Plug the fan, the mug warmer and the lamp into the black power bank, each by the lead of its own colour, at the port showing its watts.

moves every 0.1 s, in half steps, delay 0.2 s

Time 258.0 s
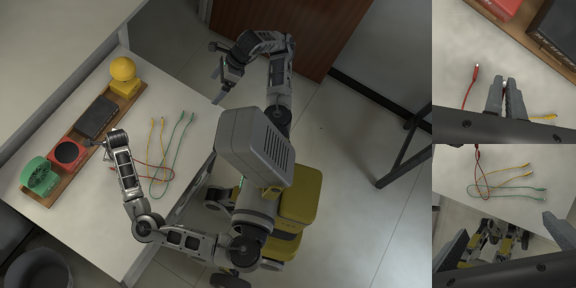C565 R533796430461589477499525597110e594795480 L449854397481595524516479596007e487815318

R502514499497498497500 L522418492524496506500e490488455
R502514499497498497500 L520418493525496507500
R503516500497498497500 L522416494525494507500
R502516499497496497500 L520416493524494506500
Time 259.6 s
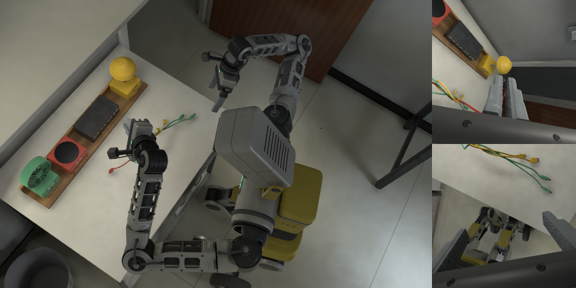C565 R534809429472591468494531595110e606792477 L468780390457550575516422561007e483803297

R503514500497496497500 L525414489521496506500
R503514500 L523416490521496506500
R502514499497498497500 L524416487521496506500
R500514500499498496500 L524416487522496507500e503462503
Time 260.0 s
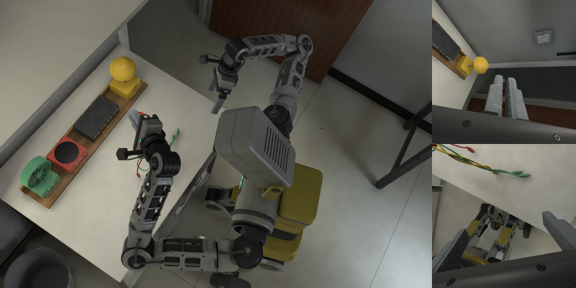C565 R534812429475591466492533594110e608791477 L473761387453535581518414548007e482797299

R500514500497498497500 L524416487522496507500
R500512500499498498500 L524414487521496506500
R502510499499498498500 L525414489521496506500
R502510499499498498500 L524414487521496506500
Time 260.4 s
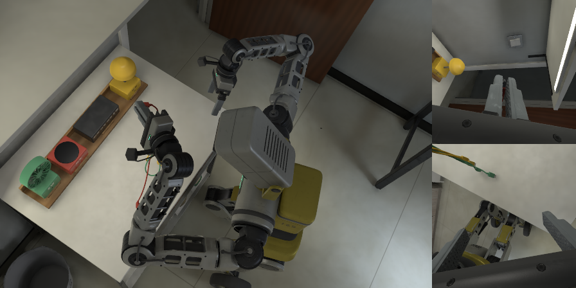C565 R534816429478591464492535593110e609791476 L479740384449518584521408533007e483786301

R500510500499498498500 L524416487519496507500
R500508500 L522424489519496507500
R500504500499498498500 L518438490518496505500
R500502500 L510464494
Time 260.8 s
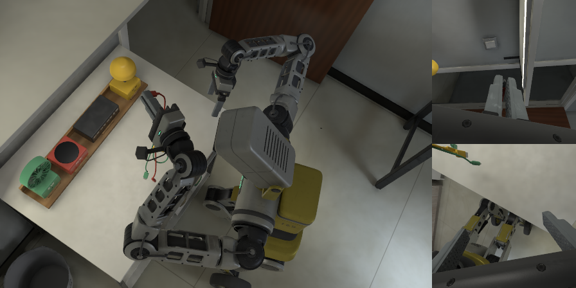C565 R534818429480591463490536593110e609790476 L484722381446503584525405519007e485777304

hold
hold
L500500500
hold
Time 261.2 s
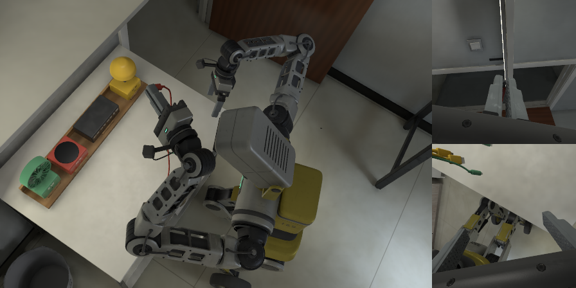C565 R534818429481590462490537592110e609790476 L486715380445497583526404514007e486775304

hold
hold
hold
hold
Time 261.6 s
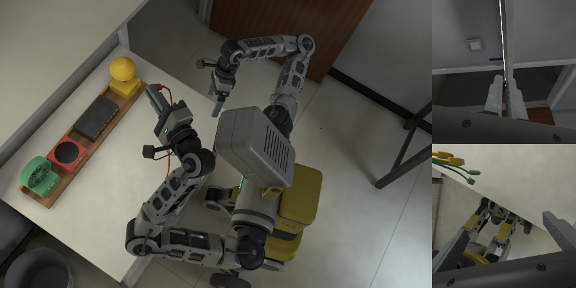C565 R535818429481590462490537592110e609790476 L486715380445497583526405514007e486775304

hold
hold
hold
hold
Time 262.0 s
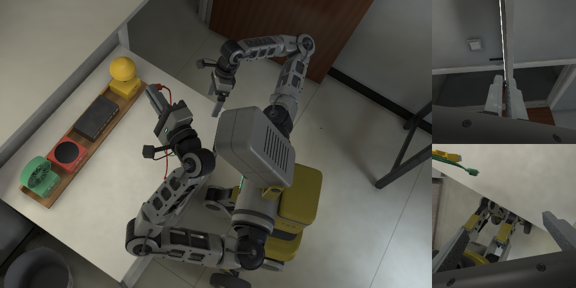C565 R535818429481590462490537592110e609790476 L486715380445497583526405514007e486775304

hold
hold
hold
hold
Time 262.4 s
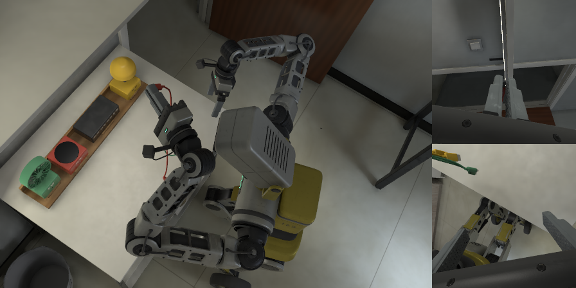C565 R535818429481590462490537592110e609790476 L486715380445497583526405514007e486775304

hold
hold
hold
hold
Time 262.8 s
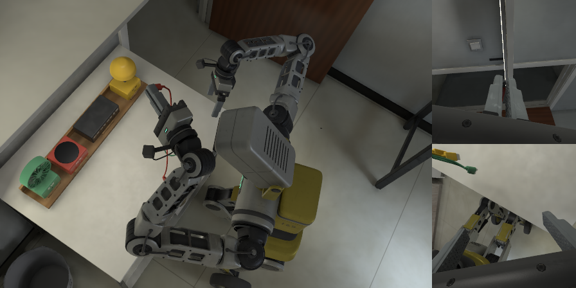C565 R535818429481590462490537592110e609790476 L486715380445497583526405514007e486775304

hold
hold
hold
hold
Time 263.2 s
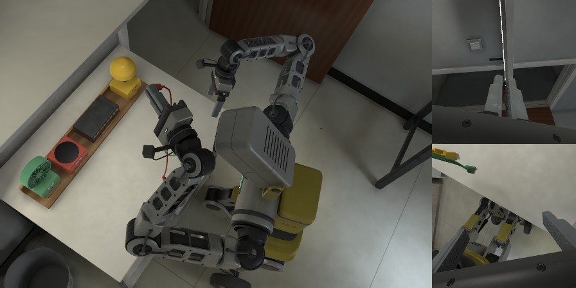C565 R535818429481590462490537592110e609790476 L486715380445497583526405514007e486775304

hold
hold
hold
hold
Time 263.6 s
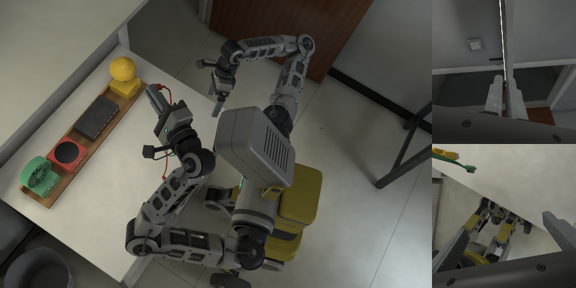C565 R535818429481590462490537592110e609790476 L486715380445497583526405514007e486775304

hold
hold
hold
hold
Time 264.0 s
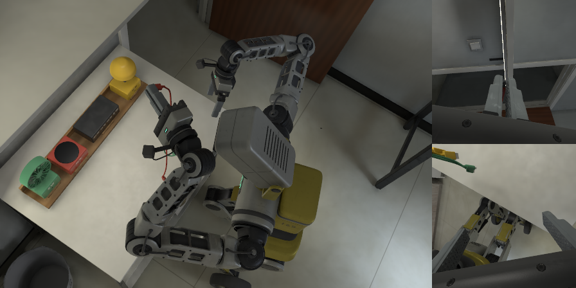C565 R535818429481590462490537592110e609790476 L486715380445497583526405514007e486775304

hold
hold
hold
hold
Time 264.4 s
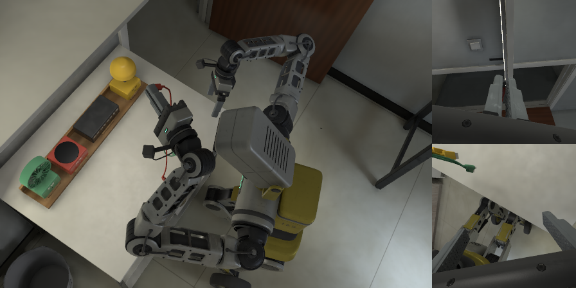C565 R535818429481590462490537592110e609790476 L486715380445497583526405514007e486775304

hold
hold
hold
hold
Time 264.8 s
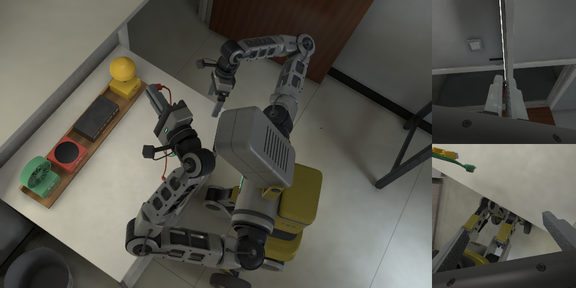C565 R535818429481590462490537592110e609790476 L486715380445497583526405514007e486775304

hold
hold
hold
hold
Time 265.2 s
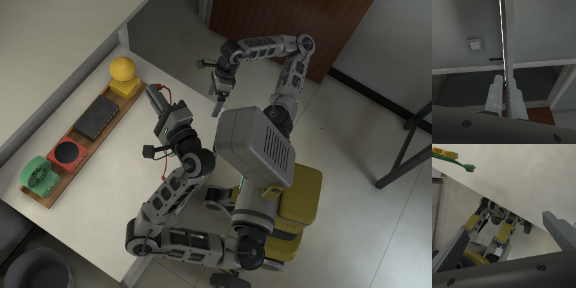C565 R535818429481590462490537592110e609790476 L486715380445497583526405514007e486775304

hold
hold
hold
hold
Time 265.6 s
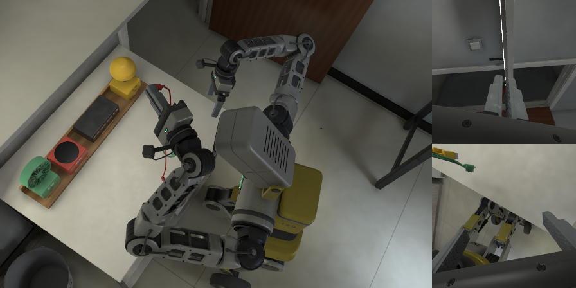C565 R535818429481590462490537592110e609790476 L486715380445497583526405514007e486775304

hold
hold
hold
hold
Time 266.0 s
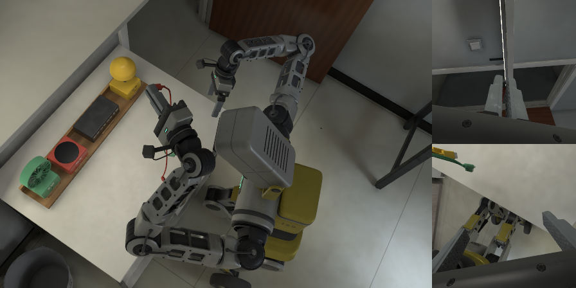C565 R535818429481590462490537592110e609790476 L486715380445497583526405514007e486775304

hold
hold
hold
hold
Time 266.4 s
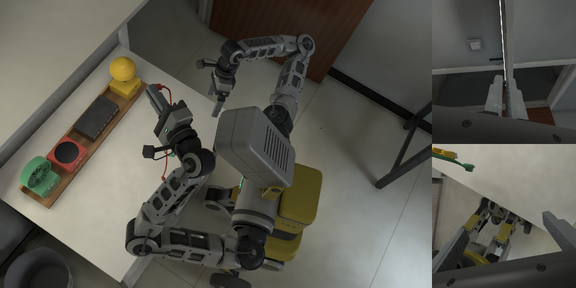C565 R535818429481590462490537592110e609790476 L486715380445497583526405514007e486775304

hold
hold
hold
hold
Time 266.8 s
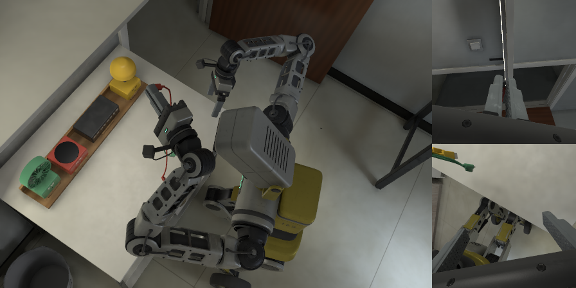C565 R535818429481590462490537592110e609790476 L486715380445497583526405514007e486775304

hold
hold
hold
hold
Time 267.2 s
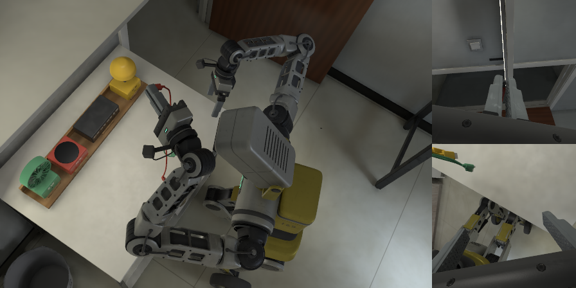C565 R535818429481590462490537592110e609790476 L486715380445497583526405514007e486775304

hold
hold
hold
hold
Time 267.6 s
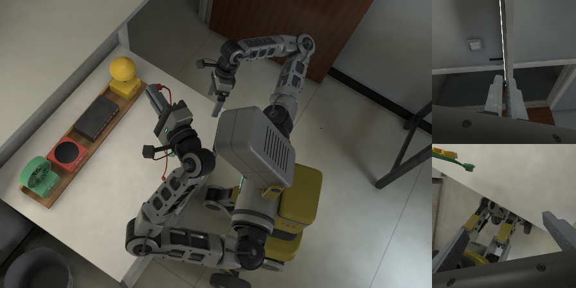C565 R535818429481590462490537592110e609790476 L486715380445497583526405514007e486775304

hold
hold
hold
hold
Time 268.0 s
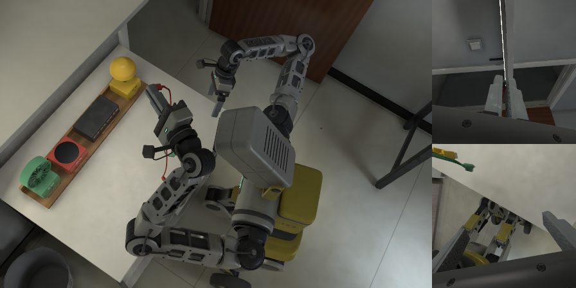C565 R535818429481590462490537592110e609790476 L486715380445497583526405514007e486775304

hold
hold
R476508505504500510470 L490506506
R450514512506500522500 L478512514
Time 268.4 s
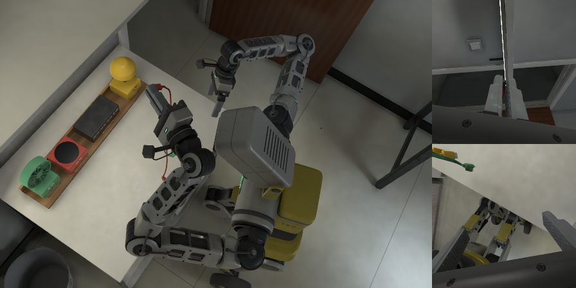C565 R535818429481590462490537592110e609790476 L486715380445497583526405514007e486775304

R434518515508500527500 L466518519
R427520514509502532500 L463522522e493524498
R423518503509502535500 L463524524
R424518492509500535500 L460524524
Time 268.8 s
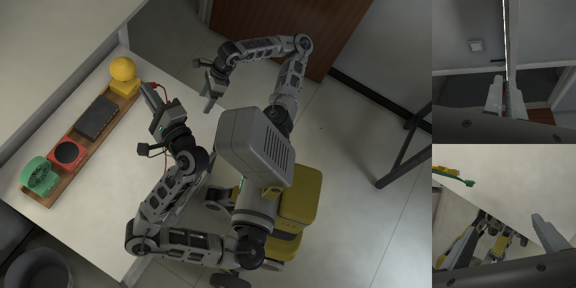C565 R523821432466588466485530594080e606792477 L481718383445497583526404514007e485779305

R426516479509500535500 L460524524
R426514467509500535500 L460524524
R426512455509500535500 L460524524
R427512447509502535500 L460524524
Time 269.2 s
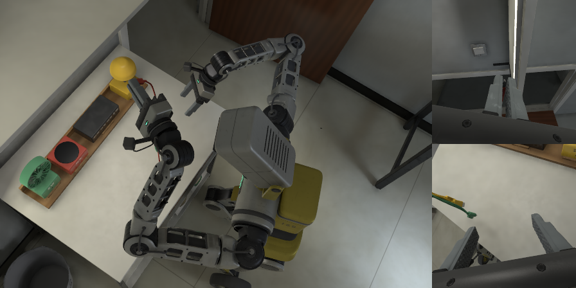C565 R507825429445579472479519596080e597798479 L472724389445497583526405514007e484785306

R429508443509502535500 L464522523
R430508441509500535500 L469518519
R441506451507500529500 L473514515
R454504463504500523500 L481510511
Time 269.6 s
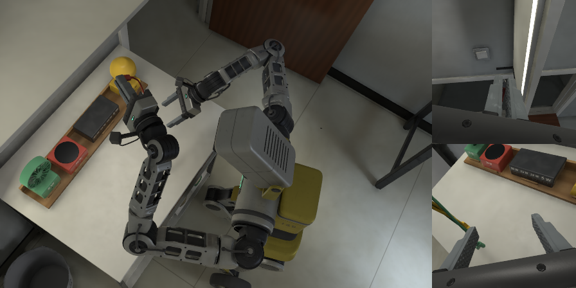C565 R491828418427564477476506597080e580811478 L464729394445497583526404514007e483789308

R476502479502500514500 L490506506
hold
hold
hold
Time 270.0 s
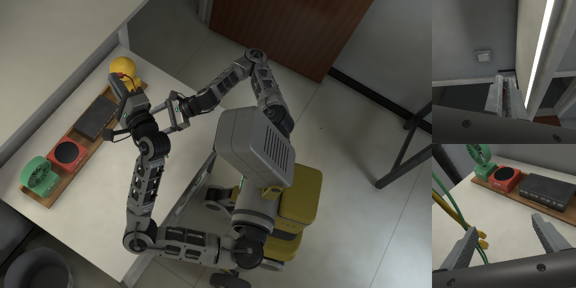C565 R483829411419554479475500597080e573817476 L461730396445497583526404514007e483790309

hold
hold
hold
hold
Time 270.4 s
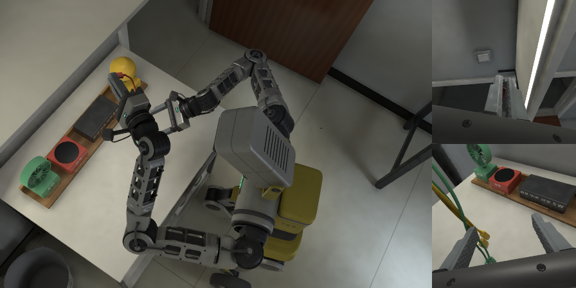C565 R483829411418554479475500597080e573817476 L461730396445497583526404514007e483790309

hold
hold
hold
hold
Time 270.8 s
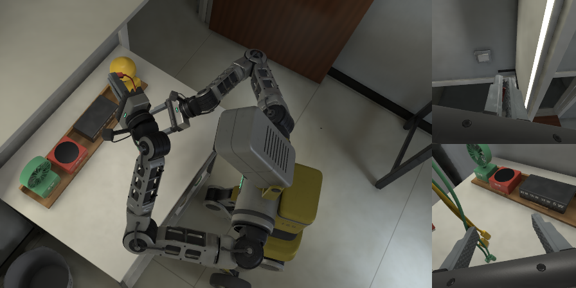C565 R483829411419554479475500597080e573817476 L461730396445497583526405514007e483790309

hold
hold
hold
hold
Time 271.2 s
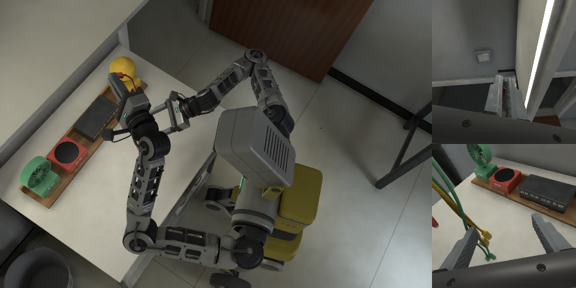C565 R483829411419554479475500597080e573817476 L461730396445497583526405514007e483790309

hold
hold
hold
hold
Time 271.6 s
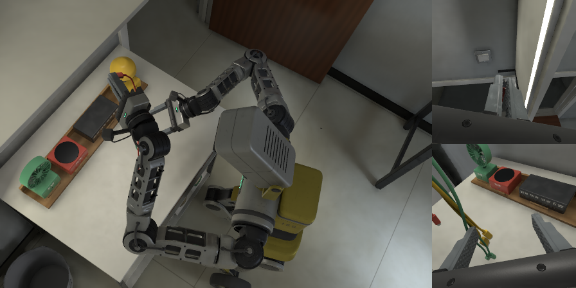C565 R483829411419554479475500597080e573817476 L461730396445497583526405514007e483790309

hold
hold
hold
hold
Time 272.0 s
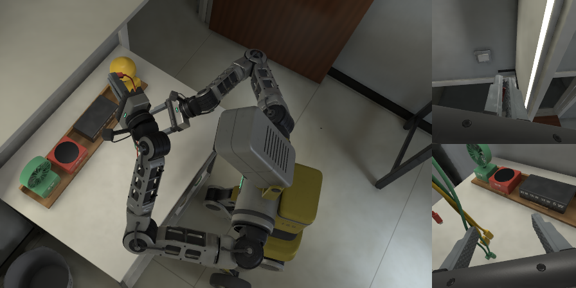C565 R483829411419554479475500597080e573817476 L461730396445497583526405514007e483790309

hold
hold
hold
hold
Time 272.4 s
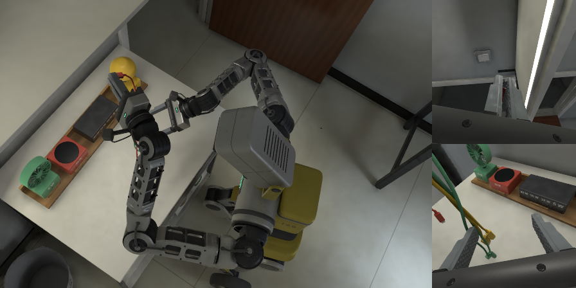C565 R483829411419554479475500597080e573817476 L461730396445497583526405514007e483790309

hold
hold
hold
hold
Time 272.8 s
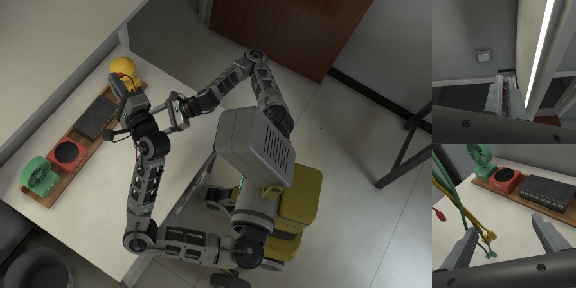C565 R483829411419554479475500597080e573817476 L461730396445497583526405514007e483790309

hold
hold
hold
hold
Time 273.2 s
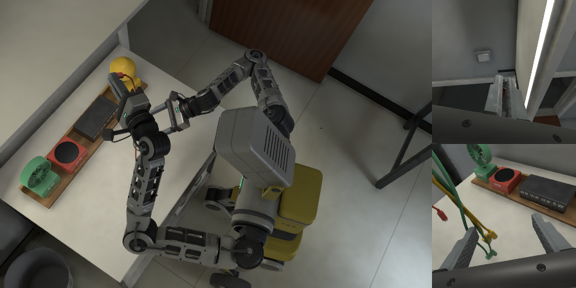C565 R483829411419554479475500597080e573817476 L461730396445497583526405514007e483790309

hold
hold
hold
hold
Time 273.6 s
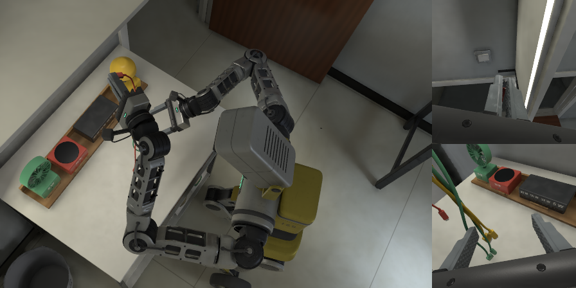C565 R483829411419554479475500597080e573817476 L461730396445497583526405514007e483790309

hold
hold
hold
hold
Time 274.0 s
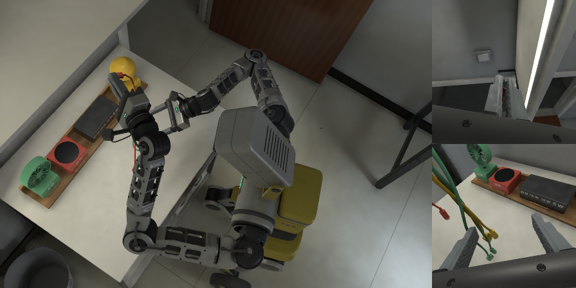C565 R483829411419554479475500597080e573817476 L461730396445497583526405514007e483790309

hold
hold
hold
hold
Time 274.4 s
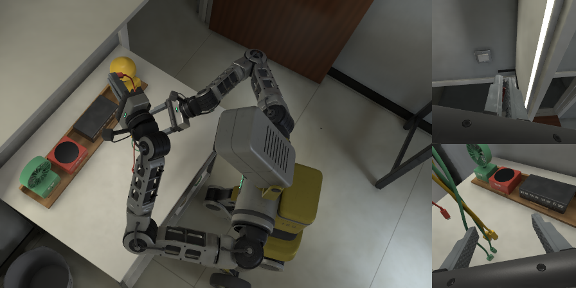C565 R483829411419554479475500597080e573817476 L461730396445497583526405514007e483790309

hold
hold
hold
hold
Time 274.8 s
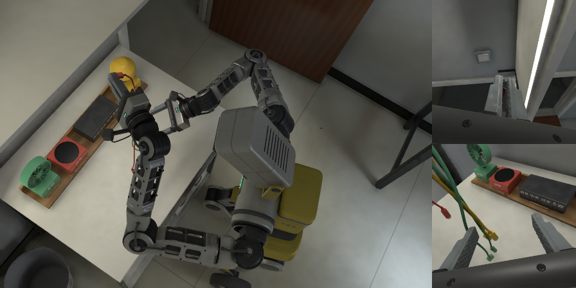C565 R483829411419554479475500597080e573817476 L461730396445497583526405514007e483790309

hold
hold
hold
hold
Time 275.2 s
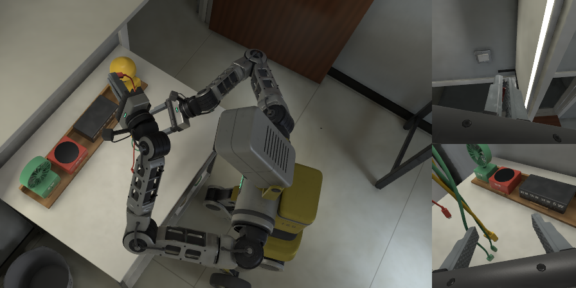C565 R483829411419554479475500597080e573817476 L461730396445497583526405514007e483790309

hold
hold
hold
hold
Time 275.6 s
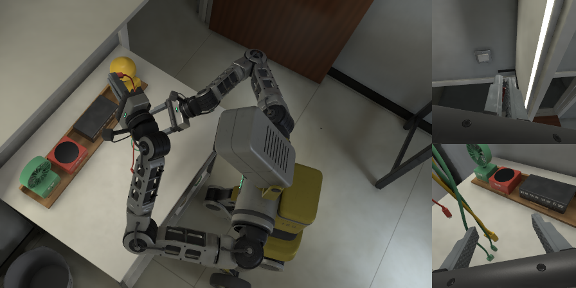C565 R483829411419554479475500597080e573817476 L461730396445497583526405514007e483790309

hold
hold
hold
hold
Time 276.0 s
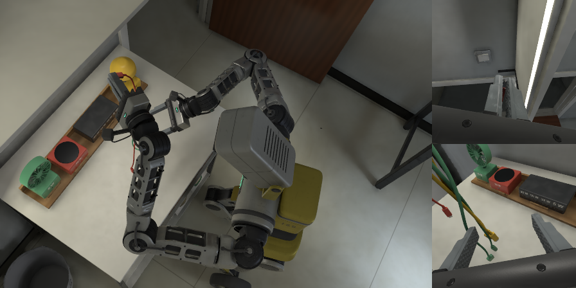C565 R483829411419554479475500597080e573817476 L461730396445497583526405514007e483790309

hold
hold
hold
hold
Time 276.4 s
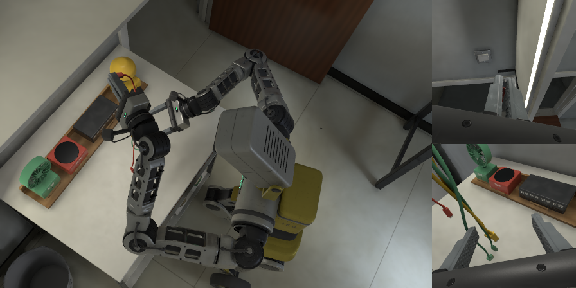C565 R483829411419554479475500597080e573817476 L461730396445497583526405514007e483790309

hold
hold
hold
hold
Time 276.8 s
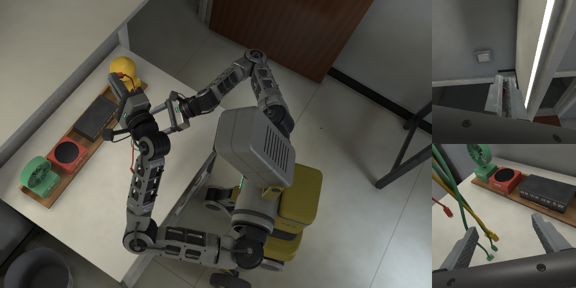C565 R483829411419554479475500597080e573817476 L461730396445497583526405514007e483790309

hold
hold
hold
hold
